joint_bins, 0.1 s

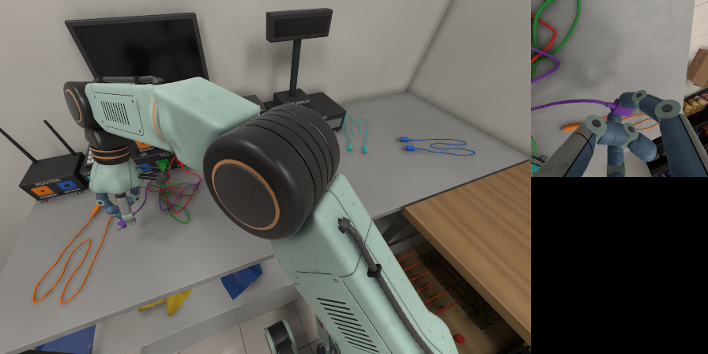R joints -36 28 62 11 81 -97, 443 390 80, -22 24 -94, -62 71 33, 21, tips 0 28 102, 14 0 145, -14 1 145. Torso joints 48. Base. Head -21 47. Camera 90 182 490, 64 -24 -73, -35 -94 0

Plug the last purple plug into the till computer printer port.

132 121 136 129 119 149 12 128 128 128 128 128 128 128 128 128 128 128 128 128 128 128
